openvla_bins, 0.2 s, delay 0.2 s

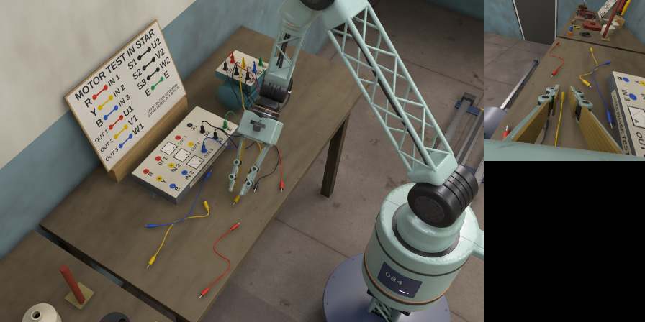R -9 83 1754, -34 94 8, -89 -35 28, 24. Base. Camera 2281, -1 -62 -78

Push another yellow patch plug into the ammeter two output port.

128 132 133 128 128 128 35 128 128 128
